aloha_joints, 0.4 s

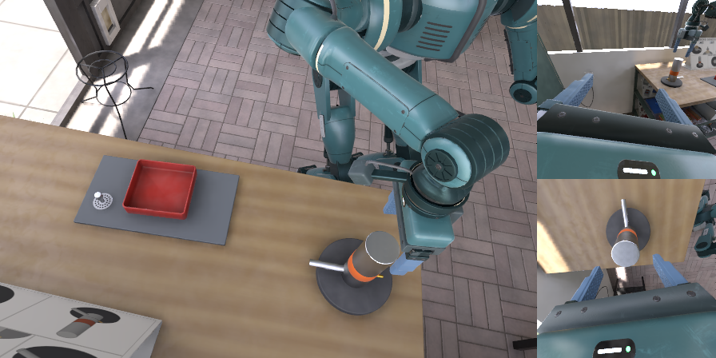R joints -48 132 54 69 -64 93 128, 529 -389 1019, 7 2 -100, -91 40 -5, 88. L joints 24 24 17 140 -109 78 -16, 423 183 1065, 72 -69 -7, -69 -69 -21, 110. Torso joints 267. Base. Camera 636 -658 1504, -46 21 -86, 32 95 6
[0.424, 0.426, 0.290, 2.442, -1.898, 1.358, -0.282, 1.00, -0.838, 2.310, 0.936, 1.204, -1.115, 1.624, 2.229, 0.80, 0.267, 0.000, 0.000, 0.000]

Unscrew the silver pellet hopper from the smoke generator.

[0.424, 0.426, 0.290, 2.441, -1.896, 1.358, -0.283, 1.00, -0.879, 2.385, 0.909, 1.093, -1.087, 1.660, 2.300, 0.77, 0.267, 0.000, 0.000, 0.000]
